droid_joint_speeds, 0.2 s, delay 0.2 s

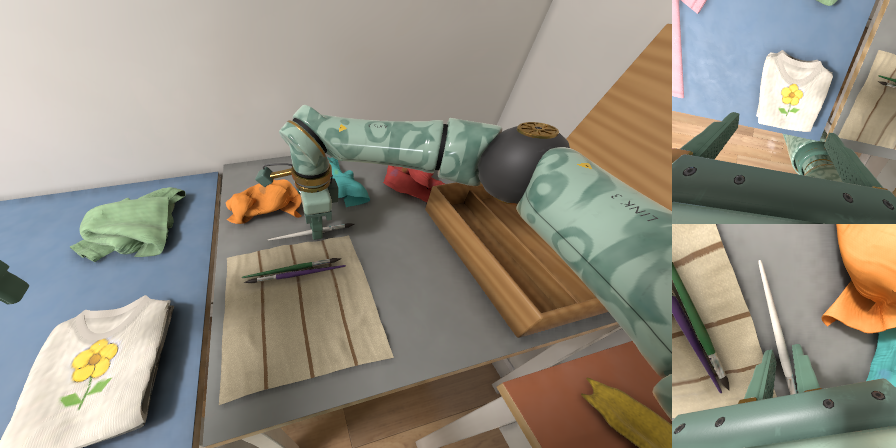R joints 101 17 -92 75 -125 103 -63, 599 -75 14, 0 0 -100, 100 -2 0, 23. L joints 3 129 25 123 154 -91 69, 414 304 206, 0 0 -100, 0 -100 0, 110. Torso joints 193. Base. Head -14 46. Camera 212 -20 426, 68 -17 -72, -25 -97 0

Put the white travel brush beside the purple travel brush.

[0.00, -0.01, 0.00, -0.01, 0.00, 0.00, 0.00, 0.85, 0.00, 0.00, 0.00, 0.00, 0.00, 0.00, 0.00, 0.00, 0.000, 0.000, 0.000, 0.00, 0.00, 0.00]
